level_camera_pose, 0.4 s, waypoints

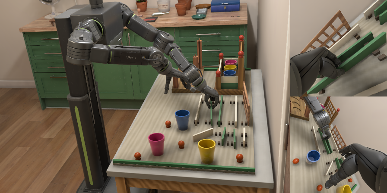R 69 648 1422, 0 100 1, 91 0 42, 81, tips 13 -10 103, 18 89 104, 3 90 105, -11 90 102, -24 88 86. L 253 858 1628, 0 100 1, -99 0 14, 3, tips 12 -28 104, 17 -44 104, 2 -45 105, -8 -33 56, -18 -33 50. Base. Camera 910, -4 43 90, 99 10 0
R517662606500600501591500542081t500500500i500500500m500500500r500500500l500500500 L563714657500600501401500514003t500500500i500500500m500500500r500500500l500500500 B500500500

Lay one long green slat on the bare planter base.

L574677671499600501401499515000t502485495i500510495m501503498r499500500l500500501
